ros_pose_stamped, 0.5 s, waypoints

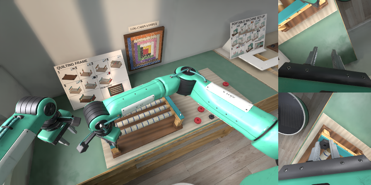R 555 82 156, -1 1 -100, 91 42 -1, 26. L 663 199 207, 0 0 -100, -52 85 0, 40. Base. Camera 296 112 709, 52 -42 -75, -67 -74 -5
right_pose: {position: {x: 0.5547, y: 0.0819, z: 0.1561}, orientation: {x: -0.537, y: -0.844, z: -0.002, w: 0.009}}
right_gripper: {position: 0.0260}
left_pose: {position: {x: 0.6626, y: 0.1989, z: 0.2067}, orientation: {x: -0.273, y: 0.962, z: -0.001, w: 0.000}}
left_gripper: {position: 0.0402}
base: {forward: 0.0000, left: 0.0000, turn_left: 0.000}

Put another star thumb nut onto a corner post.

right_pose: {position: {x: 0.5542, y: 0.0815, z: 0.1535}, orientation: {x: -0.537, y: -0.844, z: -0.003, w: 0.013}}
right_gripper: {position: 0.0380}
left_pose: {position: {x: 0.6626, y: 0.1987, z: 0.2066}, orientation: {x: -0.273, y: 0.962, z: 0.000, w: 0.001}}
